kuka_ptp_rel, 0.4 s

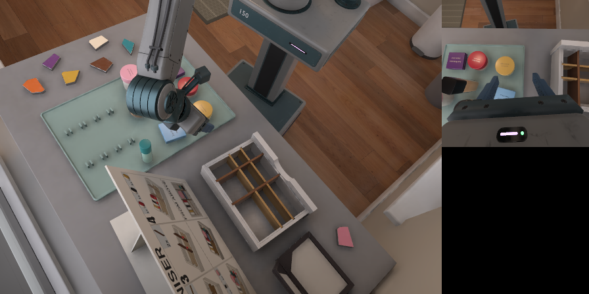R joints 15 60 34 75 -18 85 28, 560 68 83, -55 7 -83, 13 99 0, 74. Torso joints 530. Camera 904 291 721, -44 -18 -88, -60 78 14

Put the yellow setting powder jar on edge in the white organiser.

PTP_REL {A1 -0.10, A2 4.88, A3 -1.18, A4 -7.41, A5 0.86, A6 10.34, A7 -3.88}
